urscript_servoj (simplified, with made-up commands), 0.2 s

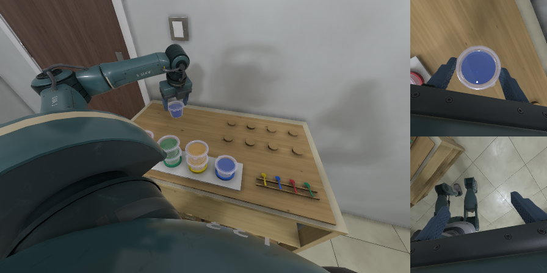R joints 155 64 -113 121 -47 107 -122, 281 -265 337, 0 0 -100, 0 -100 0, 110. L joints 64 87 -58 106 -110 98 -87, 385 534 140, 6 34 -94, 98 -21 -1, 76. Torso joints 353. Base. Head 45 43. Camera 88 59 466, 52 52 -68, 71 -71 0
right: servoj([2.7119, 1.1122, -1.9702, 2.1189, -0.8231, 1.8686, -2.1206])
right: rq_move(0)
left: servoj([1.1212, 1.5266, -1.0184, 1.8504, -1.9130, 1.7165, -1.5100])
left: rq_move(78)
set_torso([0.353])
set_base([0.000, 0.000, 0.0000])
set_head([0.7862, 0.7515])

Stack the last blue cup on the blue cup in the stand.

right: servoj([2.7087, 1.1185, -1.9731, 2.1288, -0.8289, 1.8623, -2.1192])
left: servoj([1.1457, 1.4663, -0.9958, 2.0076, -1.8808, 1.8354, -1.3243])
left: rq_move(84)
set_torso([0.356])
set_base([0.000, 0.000, 0.0004])
